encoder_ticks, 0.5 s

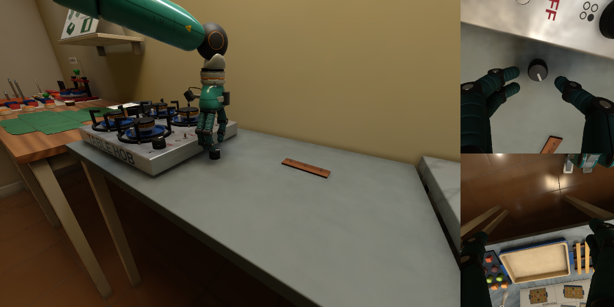R joints -15 89 56 125 -70 115 125, 238 -435 274, 0 0 -100, 0 100 0, 126, tips 0 -75 146, 12 74 147, -12 74 147. L joints 74 81 -78 88 -85 72 44, 472 425 51, -1 0 -100, 94 34 -1, 45, tips 0 31 146, 12 -30 147, -12 -31 146. Torso joints 477. Base. Head 45 26. Camera 173 65 241, 63 64 -44, 71 -71 0
1875,3060,2688,3475,1254,3357,3474,126,0,-75,146,12,74,147,-12,74,147,2892,2964,1161,3054,1082,2870,2547,45,0,31,146,12,-30,147,-12,-31,146,477,0,0,2048,2561,2344

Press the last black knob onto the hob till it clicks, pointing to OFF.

1875,3060,2688,3475,1253,3356,3474,126,0,-75,146,12,74,147,-12,74,147,2863,2938,1154,3024,1069,2837,2536,38,0,28,146,12,-27,147,-12,-27,147,477,0,0,2048,2559,2343
